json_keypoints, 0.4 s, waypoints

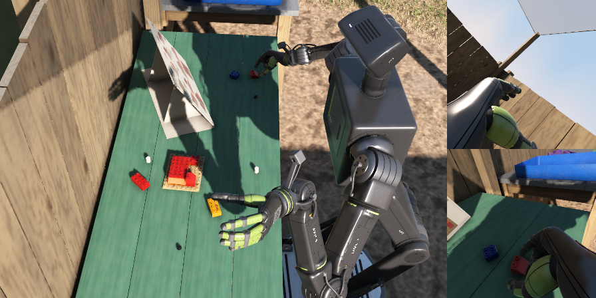R 242 -683 48, 68 14 -72, 20 -98 0, 29, tips 15 16 124, 15 77 126, 7 43 74, -10 40 66, -22 40 59. L 431 443 624, 98 9 16, 14 -92 -36, 96, tips 15 12 123, 21 -106 124, 4 -106 125, -13 -107 122, -28 -104 102. Base. Camera 457 1074 1512, -3 -67 -74, -100 3 2
{"right": {"points": [160.5, -700.0, 135.0, 236.8, -659.5, 48.2, 246.7, -707.3, 48.3], "thumb": [15.5, 16.2, 124.2], "index": [15.1, 76.8, 125.5], "middle": [6.5, 43.1, 74.4], "ring": [-9.8, 40.1, 65.9], "little": [-21.6, 39.6, 59.3]}, "left": {"points": [313.1, 433.0, 603.9, 439.2, 389.8, 603.0, 422.8, 497.0, 644.3], "thumb": [15.0, 12.0, 123.1], "index": [21.1, -105.6, 124.2], "middle": [4.0, -106.2, 125.3], "ring": [-12.6, -106.9, 121.5], "little": [-28.2, -104.4, 102.2]}, "base": [0.0, 0.0, 0.000]}

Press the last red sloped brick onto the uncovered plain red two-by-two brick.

{"right": {"points": [170.9, -713.7, 107.9, 249.3, -681.4, 20.9, 255.6, -718.5, 21.0], "thumb": [15.5, 22.2, 123.7], "index": [15.6, 70.8, 125.0], "middle": [6.5, 43.2, 73.4], "ring": [-9.9, 40.0, 65.9], "little": [-20.6, 39.1, 58.8]}, "left": {"points": [314.2, 432.2, 603.9, 440.3, 389.1, 602.9, 423.9, 496.3, 644.1]}, "base": [0.3, 0.7, 0.000]}
